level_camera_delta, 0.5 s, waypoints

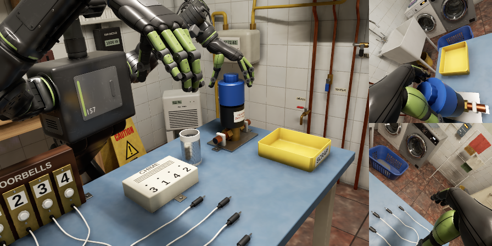R -38 108 465, 0 100 0, 80 0 -60, 96, tips 15 -12 123, 21 106 124, 4 106 125, -13 107 122, -28 104 102. L 119 237 872, 0 100 0, -98 0 21, 96, tips 15 11 123, 22 -105 125, 4 -105 126, -12 -105 121, -28 -104 103. Base. Camera 430, -3 38 93, 100 9 0

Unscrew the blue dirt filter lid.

R500500501500500500500 L500500505500615502500t500501501i500499500m500500500r500500500l500500500 B500500500
